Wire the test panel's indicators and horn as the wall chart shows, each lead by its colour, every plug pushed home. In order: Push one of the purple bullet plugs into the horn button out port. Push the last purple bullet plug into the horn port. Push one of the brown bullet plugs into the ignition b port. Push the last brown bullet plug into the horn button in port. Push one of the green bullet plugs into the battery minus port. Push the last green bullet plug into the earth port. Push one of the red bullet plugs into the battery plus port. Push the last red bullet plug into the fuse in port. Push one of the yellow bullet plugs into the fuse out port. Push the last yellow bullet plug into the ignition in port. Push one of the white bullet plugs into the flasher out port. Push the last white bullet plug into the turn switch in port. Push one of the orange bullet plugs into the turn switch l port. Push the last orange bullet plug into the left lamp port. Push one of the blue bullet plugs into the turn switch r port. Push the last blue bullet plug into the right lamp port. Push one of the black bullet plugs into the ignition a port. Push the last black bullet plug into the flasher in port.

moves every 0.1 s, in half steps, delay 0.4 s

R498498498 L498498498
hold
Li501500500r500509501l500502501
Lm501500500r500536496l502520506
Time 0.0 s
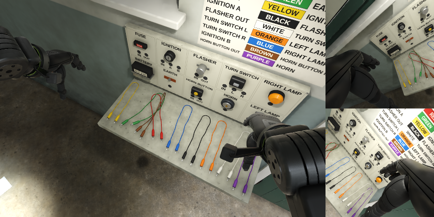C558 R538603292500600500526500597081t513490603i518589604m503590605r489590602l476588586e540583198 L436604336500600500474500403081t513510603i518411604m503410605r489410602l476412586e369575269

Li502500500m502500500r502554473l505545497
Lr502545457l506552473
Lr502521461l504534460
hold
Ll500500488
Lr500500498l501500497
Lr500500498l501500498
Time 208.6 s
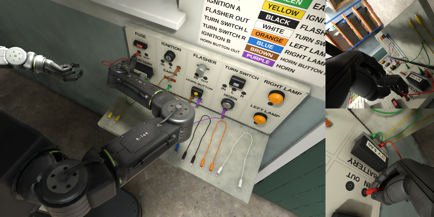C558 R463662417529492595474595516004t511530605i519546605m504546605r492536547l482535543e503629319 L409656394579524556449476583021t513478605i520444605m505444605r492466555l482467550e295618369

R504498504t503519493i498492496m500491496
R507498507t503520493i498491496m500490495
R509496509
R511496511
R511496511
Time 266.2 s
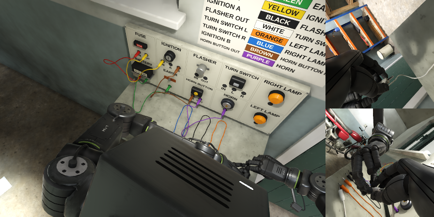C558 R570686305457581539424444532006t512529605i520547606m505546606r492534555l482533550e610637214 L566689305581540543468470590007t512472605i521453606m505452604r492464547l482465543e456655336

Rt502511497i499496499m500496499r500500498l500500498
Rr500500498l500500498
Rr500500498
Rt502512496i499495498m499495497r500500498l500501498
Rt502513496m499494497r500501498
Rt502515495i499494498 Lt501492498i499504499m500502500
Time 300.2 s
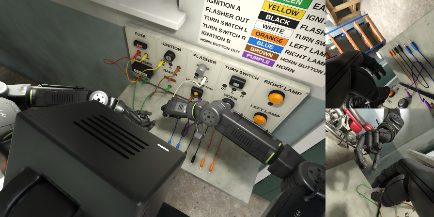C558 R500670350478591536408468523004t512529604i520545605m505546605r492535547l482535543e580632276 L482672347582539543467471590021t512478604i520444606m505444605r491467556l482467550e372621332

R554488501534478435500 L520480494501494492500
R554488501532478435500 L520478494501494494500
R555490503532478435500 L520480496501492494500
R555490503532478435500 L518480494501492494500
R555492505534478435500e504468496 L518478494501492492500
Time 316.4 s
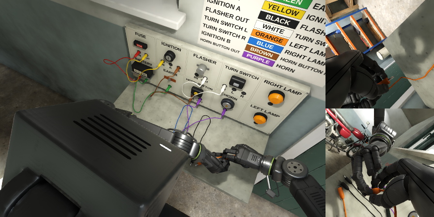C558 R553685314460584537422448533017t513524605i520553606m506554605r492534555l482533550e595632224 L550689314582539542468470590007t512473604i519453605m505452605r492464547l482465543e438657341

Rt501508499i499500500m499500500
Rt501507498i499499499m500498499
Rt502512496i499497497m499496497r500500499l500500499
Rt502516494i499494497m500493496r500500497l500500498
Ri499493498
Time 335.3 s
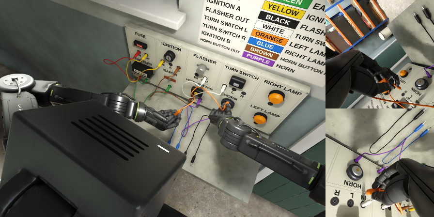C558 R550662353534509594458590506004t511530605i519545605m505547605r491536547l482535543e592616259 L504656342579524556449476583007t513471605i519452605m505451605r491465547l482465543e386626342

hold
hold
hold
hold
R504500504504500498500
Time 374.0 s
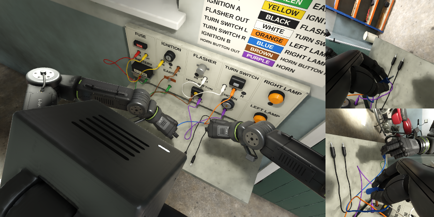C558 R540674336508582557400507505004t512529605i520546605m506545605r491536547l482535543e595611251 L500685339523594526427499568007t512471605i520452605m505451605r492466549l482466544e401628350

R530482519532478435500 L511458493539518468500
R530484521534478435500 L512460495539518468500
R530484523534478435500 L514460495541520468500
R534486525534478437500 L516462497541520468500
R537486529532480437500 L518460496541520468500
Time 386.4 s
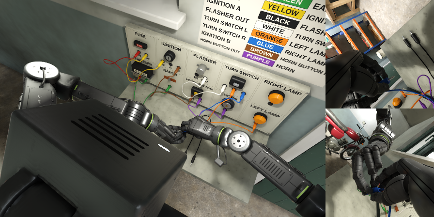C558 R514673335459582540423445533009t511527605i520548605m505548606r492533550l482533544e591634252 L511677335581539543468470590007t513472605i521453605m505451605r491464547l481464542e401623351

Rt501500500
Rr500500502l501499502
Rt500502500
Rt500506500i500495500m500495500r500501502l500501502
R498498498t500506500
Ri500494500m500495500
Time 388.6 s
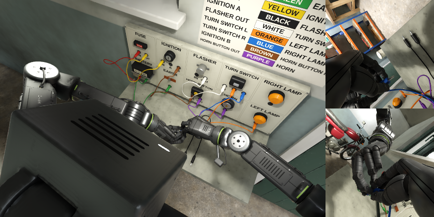C558 R514673335459582540423445533004t511529605i520544606m505546605r492534552l483533546e591634252 L511677335581539543468470590007t513472605i521453605m505452604r491464547l481464542e401623351

Lt500496499i499502499m500501500
Lt500501500i500499500m500499500
Lt500501500
Rt504515495r499501499l500501499 Lt500501500i500498500m500497500
Lt501502500i500497500
Lt501505499i500493500m500493501r500501501l500501501
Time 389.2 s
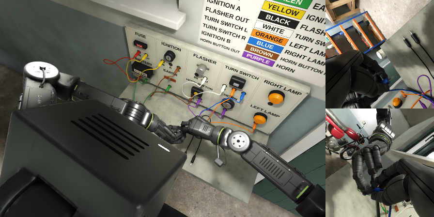C558 R514673335459582540423445533004t511529605i520545605m505547605r492534549l482534544e591634252 L511677335581539543468470590007t513473605i520453605m506452604r491464547l481464542e401623351

Li500493500m500489501l501503502
Lt500503499m500488502r500500504l501503504
Lt499500500m500495501r500501503l500500504
Lm500502500r500501506l500500503
Lm500504500l501501502
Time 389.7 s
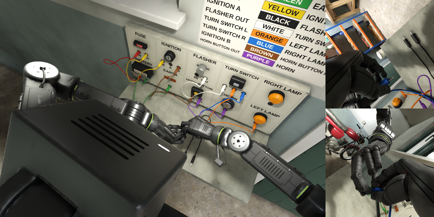C558 R514673335459582540423445533004t512529605i520545605m506547605r491535548l482535543e591634252 L511677335581539543468470590014t513476605i520449605m505450604r491464547l481465543e401623351

L498498496r500501504l501501502
L491496495r500500502l501500502
L485492489l500500501
L477488486l500500501
R504498498 L474486484l500500501
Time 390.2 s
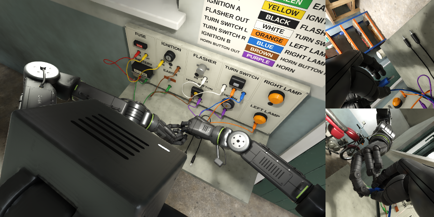C558 R514673335459582540423445533004t512529605i520545605m506547605r491535548l482535543e591635252 L511677335581539543468470590022t512478605i520444605m505443605r491466554l482468548e401623351

R522494494502500498500 L485486485
R547488492503498492500 L499488488500500498500
R573480487512492475500 L515486491
R591476488520488456500 L525482490500498498500
R589478488525484444500e524436472 L529480489500498496500
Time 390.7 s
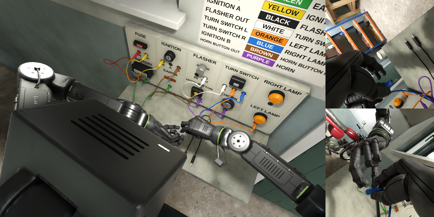C558 R514673335459582540423445533004t512529605i520545605m506547605r491535548l482535543e591635252 L507675334581540543467470590022t512478605i520444605m505444605r491466555l482468550e398623350

R579480491528482435500 L529478487501496494500
R570482492528480431500 L529478489501494494500
R566484494530480431500 L529478489501494494500
R566486494530482431500 L529478489501494492500
R566486496530482431500 L529478487501494492500
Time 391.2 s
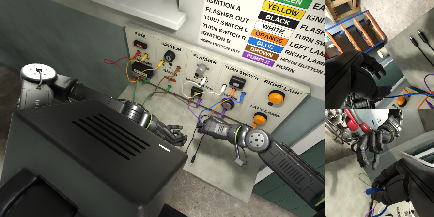C558 R530670333477585548410463521004t512529605i520545605m506547605r491535547l482535543e594628245 L511672332582538543466471589022t512478605i520444605m505444605r491466555l482467550e399624350

R566486498530482431500 L529480489501492492500
R564488498528480429500 L529480489501492492500
R564490500528482431500 L529478489501492492500
R564492500530482431500t502515495i498494498r500501499e502480482 L529478489501494492500
R564492502530482431500e502488480 L529478489501494492500
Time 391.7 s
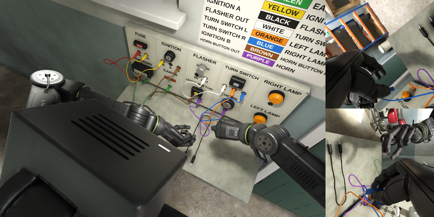C558 R546666333510575565401509505004t512529605i520545605m506547605r491535547l482535543e597618241 L517667330581534547461472588022t512478605i520444605m505444605r491466555l482467550e403631350

R563492504530480431500 L529480489501494492500
R561494507530482431500 L529478487501494492500
R559496509530482431500 L529478489501492492500
R561496510530482431500 L529478489501494492500
R564498514530482431500 L529478489501494494500
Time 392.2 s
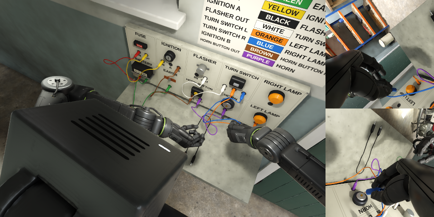C558 R559664334530552580414552499004t512530605i520545606m506547605r491536547l482535543e598613236 L523663329581530551456473586022t512478605i520444605m505444605r491466555l482467550e409637350

R568498522526484437500 L527480489502496496500
R571500532521486448500 L523480490
R562502537515490466500 L517486492
R545504534 L512490495
R524502524
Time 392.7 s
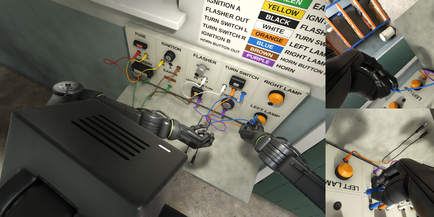C558 R574662338534512593454588506004t512530605i520546606m506547605r491536547l482535543e598615232 L530658326579525555450475583022t512478605i520444605m505444605r491466555l482467550e416642349

R509500511
hold
hold
hold
hold
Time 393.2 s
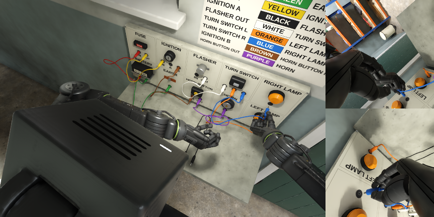C558 R585662344530498596471595511004t512530605i520546606m506547605r491536547l482535543e598617233 L534656326579525556449475583022t512478605i520444605m505444605r491466555l482467550e421643350

hold
hold
hold
Rt502513496m499493497
hold
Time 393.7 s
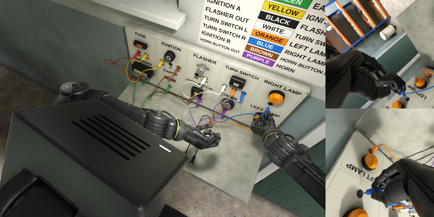C558 R585662344530498595471595511004t512530605i520546606m506547605r491536547l482535543e598617234 L534656325579524556449475583022t512478605i520444605m505444605r491466555l482467550e421643350

hold
hold
hold
hold
hold
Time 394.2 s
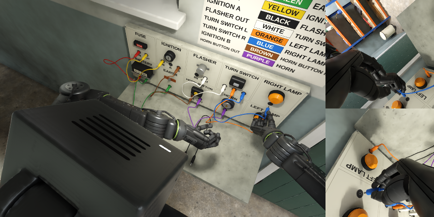C558 R585662344530498595471595511004t512530605i520545606m505547605r491536547l482535543e598617234 L534656325579524556449475583022t512478605i520444605m505444605r491466555l482467550e421643350

R502500504502502498500
R507500507504502498500
R507500509
R505500508
R503498508
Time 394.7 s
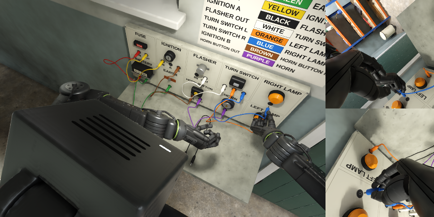C558 R585662345530498595471595511004t512530605i520545606m505547605r491536547l482535543e598617234 L534656325579524556449475583022t512478605i520444605m505444605r491466555l482467550e421643350

R505498508
R505498510
R505498512
hold
hold
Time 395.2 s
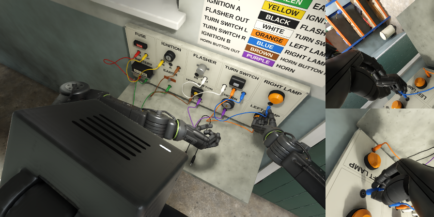C558 R587663346531496595472595513004t512530605i520545606m505547605r491536547l482535543e597618235 L534656325579524556449475583022t512478605i520444605m505444605r491466555l482467550e421643350

hold
R503498508t502516495i498492497m500492497
R505498510t502519493i498490496m499490496
R507496513t503520492m499490495
R507496513
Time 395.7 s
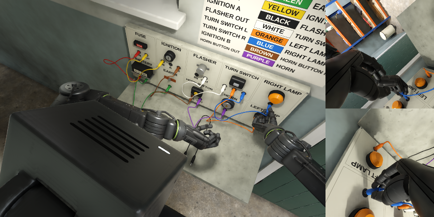C558 R588662348531496595472595513004t512530605i520545606m505547605r491536547l482535543e597618236 L534656325579524556449475583022t512478605i520444605m505444605r491466555l482467550e421643350

R507496513
R507498515
R508500517
R510500519 L500500502
R510498519t505516494m501488494
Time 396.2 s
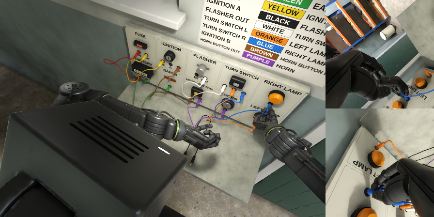C558 R588662349530496595472595513000t510532604i520543605m504547605r491536547l482535543e597618237 L534656325579524556449475583022t512478605i520444605m505444605r491466555l482467550e421643350

hold
Ri498494497m500490495
hold
hold
R498498504t502508497i499498499m501495498
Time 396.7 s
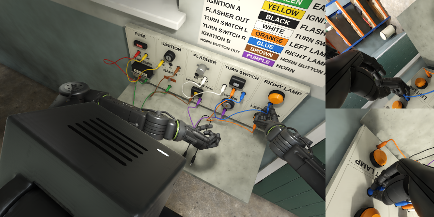C558 R589662351530496595472595513000t511532604i520542604m505548605r491536547l482535543e597617239 L534656325579524556449475583022t512478605i520444605m505444605r491466555l482467550e421643350

R496498496t501500500i500501501m501500501
R493498495t500499500i500502500m501501500
Rt500499500i500502500m501502500
R493498495t500498500i500503500m501502500
R491498487t500498500i501504501m500503500 L496500496
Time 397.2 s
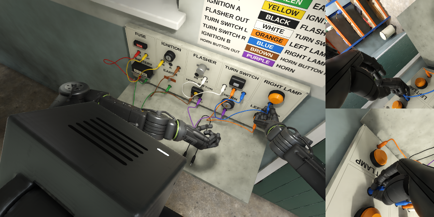C558 R590662351531496595472595513000t511532604i521542604m504548605r491536547l482535543e597617239 L534656325579524556449475583022t512478605i520444605m505444605r491466555l482467550e421643350

R483500469t501492500i501513501m500508500r500499503l500499501 L492514497
R473500448500502502500t501493500i501515500m500508499l500498505 L488532495496498500500
R466502433494508521500i499511500m500504499r500498506l500499504 L483558493489494507500
R461502429486516539500t501498500i498503500m500499500 L479574492479488514500
R462502439481522558500r500500503l500500501 L479576492472484519500
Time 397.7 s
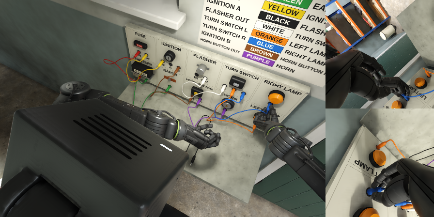C558 R589662350531496595472595513007t511529604i521545605m505552606r491536547l482535543e597618238 L534656326579525556449475583022t512478605i520444605m505444605r491466555l482467550e421643350

R468502455478524566500r500500502l500500501 L481568492466480523500
R471500467476526570500r500500502l500500501 L485558493462478526500
R475500472474526571500l500500501 L488552495460478526500
R476500474474526573500l500500501 L489546495460478526500
R478500474474526573500r500500501 L490544497460478526500
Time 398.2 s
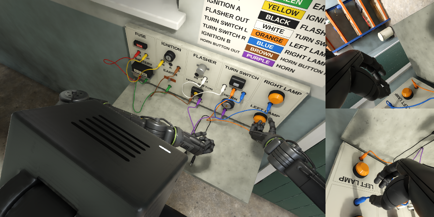C558 R582663336538511592452587510022t512523604i520557605m505557605r492534553l482533547e598617229 L531669324573537557445482582022t512478605i520444605m505444605r491466555l482467550e418649346

R478500476476526572500l501500501 L490542497460478528500
R478500476476526572500 L492540497460478528500
R476502478476526570500 L492538497460478528500
R476504478474526571500 L492536499460476526500
R476504478476526570500l500499501 L494534499460476526500
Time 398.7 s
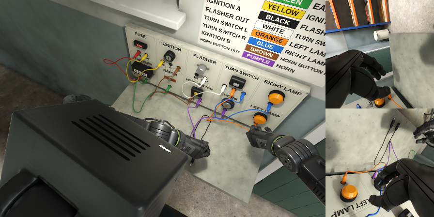C558 R578665330540548578416554510022t512522604i520556605m505556605r492534555l481533549e598613226 L528681323554565553435493576022t512478605i520444605m505444605r491466555l482467550e420653344

R476506478476526570500 L494532501460478526500
R476508478476526570500 L494530501460478528500
R476510478476526570500 L494528501460478526500
R474512476476526572500 L496528500460478526500
R474514476476526570500e497518490 L496528502460478526500
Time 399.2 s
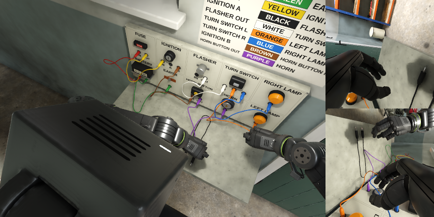C558 R573667325521577561403509522022t512522604i520556605m505556605r492534556l482533550e598614224 L526690323532587537424500565022t512478605i520444605m505444605r491466555l482467550e424654343

R467516473478524564500e497516488 L496530502464478525500
R465520473481522556500e497514484 L494530501468482521500
R461522471486516541500 L494530501477486514500
R464518475490510527500 L494528501487492507500
R472512482
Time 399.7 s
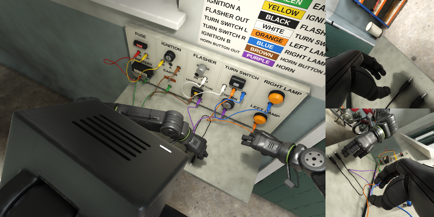C558 R567670319487588545416466542022t512522604i520556605m505556605r492534556l482532550e597618221 L525697322509599513414501551022t512478605i520444605m505444605r491466555l482467550e428655343

L496510498
R494502497500500502500
hold
R498498500
hold
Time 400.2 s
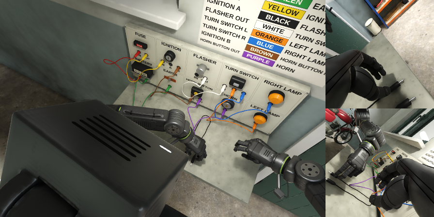C558 R560674315470587540430452553022t512522604i520556605m505556605r492534556l482532550e596620218 L524702322500600500410500544022t512478605i520444605m505444605r491466555l482467550e430657342

hold
hold
R496498498
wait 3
L498508498
L498518498
L500528496
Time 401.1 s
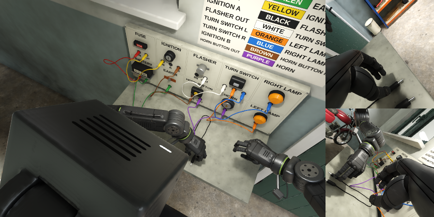C558 R559674314469586540431451553022t512522604i520556605m505556605r492534556l482532550e596621218 L524703322500600500410500544022t512478605i520444605m505444605r491466555l482467550e430657342

L500536496
L500540498
L498540498
L498532498
L498522498t500496500i500503500m500503500
L498514498t500493500i500505500m500505500
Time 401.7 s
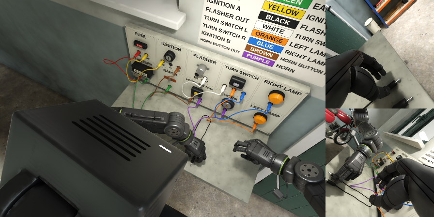C558 R559674314469586540431451553022t512522604i520556605m505556605r492534556l482532550e596621218 L524707322500600500410500544022t512478605i520444605m505444605r491466555l482467550e430658340

L498508498m500505500
Lt500494500i500505500m500505500
Lt500493499i500505500m500505500
L498502500t500493499i500505500m500505500
Lt501495499i499501500m500501500
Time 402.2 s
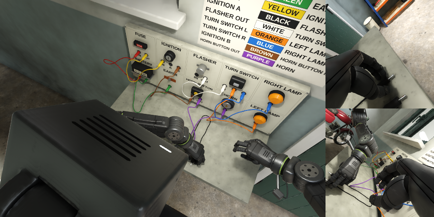C558 R559674314469586540431451553022t512522604i520556605m505556605r492534556l482532550e596621218 L524714322500600500410500544016t512475605i520446605m505446605r491466555l482467550e431661338

R498498500 Lt501491497i499503498m500503498l500500499
Lt501486495i498505498m499505497r500500497l501500498
L498494500t501484494i499506497m499506496
L498482498m499506497l501499498
R490498499 L500462498504502498500i499507497r500500498l501500498
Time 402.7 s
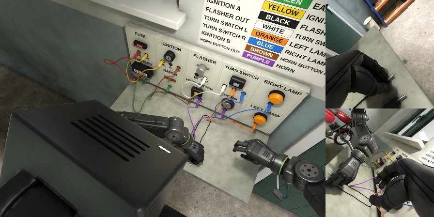C558 R559674314469586540431451553022t512522604i520556605m505556605r492534556l482532550e596621218 L524714321500600500410500544009t512472606i521451606m506451606r491466555l482467550e431661338

R484496497 L500446498508506495500m500507497r500500498
R472494501500496500500 L500442498523518484500r500500498l500500498
R466494501500492500500 L500446496538532474500
R462496503500488500500 L502456496549542465500r500500498l500500498
R464498505500484500500 L502464496553546463500
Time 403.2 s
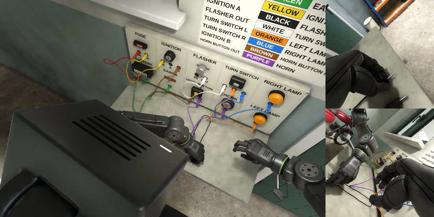C558 R559674314469586540431451553022t512522604i520556605m505556605r492534556l482532550e596621218 L524712321501600501410500545007t512470605i520451605m505450605r491466552l482467547e430660339

R468500507500482500500 L502470496553546461500
R469500509500482500500 L502472496555548461500t502486496r500499498l500499499
R469502509500482500500 L504476498555548461500
R467502511500482500500 L506476497555548461500
R467504513500482498500 L506480499555546463500
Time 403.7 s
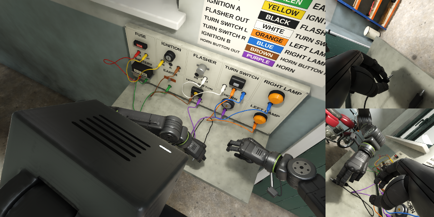C558 R553673315467586538428451549022t512522604i520556605m505556605r492534556l482532550e597621220 L526701322521595524422501563007t512470605i520451605m506450605r492466550l482467545e427657342

R465506513500484498500 L508478499553546463500
R465508513500488500500 L510480503549542465500
R469508513500492500500 L512480503543538468500
R475506510 L516482503534530475500
R483504508 L516482503523520484500
